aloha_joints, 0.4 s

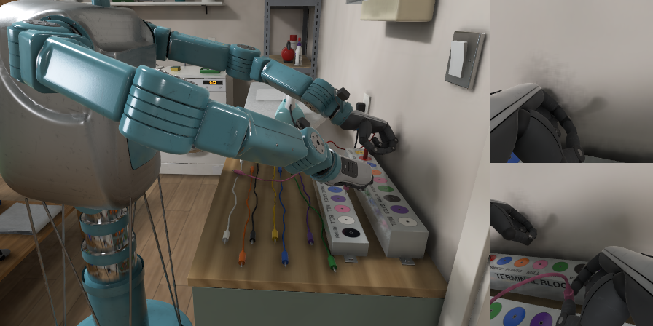R joints 88 39 -106 85 -135 15 -78, 621 -95 90, 7 70 -71, 100 -9 1, 2, tips 17 34 106, 18 57 108, 6 45 63. L joints 86 9 -95 56 36 -37 120, 729 1 126, 34 -61 -72, -88 -47 -2, 0, tips 17 -39 106, 19 -51 107, 7 -44 68. Torso joints 301. Base. Camera 445 -842 436, -7 93 -37, 100 7 0
[1.495, 0.163, -1.658, 0.975, 0.624, -0.654, 2.087, 0.00, 0.017, -0.039, 0.106, 0.019, -0.051, 0.107, 0.007, -0.044, 0.068, 1.533, 0.673, -1.859, 1.490, -2.348, 0.268, -1.360, 0.02, 0.017, 0.034, 0.106, 0.018, 0.057, 0.108, 0.006, 0.045, 0.063, 0.301, 0.000, 0.000, 0.000]

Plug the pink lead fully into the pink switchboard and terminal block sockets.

[1.438, 0.127, -1.672, 0.894, 0.565, -0.593, 2.123, 0.00, 0.017, -0.041, 0.105, 0.019, -0.049, 0.107, 0.007, -0.044, 0.068, 1.451, 0.653, -1.821, 1.435, -2.415, 0.244, -1.347, 0.00, 0.018, 0.037, 0.104, 0.019, 0.053, 0.106, 0.006, 0.044, 0.064, 0.301, 0.000, 0.000, 0.000]
